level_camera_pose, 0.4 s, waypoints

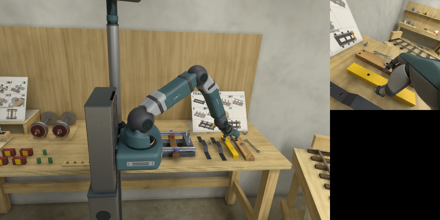R 438 722 1328, -4 91 42, 99 0 10, 32, tips 15 15 124, 15 78 125, 7 44 74. Base. Camera 781, 1 37 93, 100 -4 0
R610680582496591542599500510032t500500500i500500500m500500500 B500500500

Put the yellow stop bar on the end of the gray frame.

R611690582496590543600500509031t500499500
